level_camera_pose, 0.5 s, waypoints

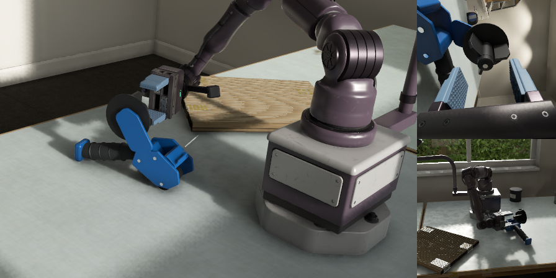R -67 476 1213, -38 0 -93, 0 -100 0, 62. Camera 1346, 4 41 91, 99 -10 0
R483619553462500407500400500062

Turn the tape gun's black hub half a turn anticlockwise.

R489614567462500407500400500094
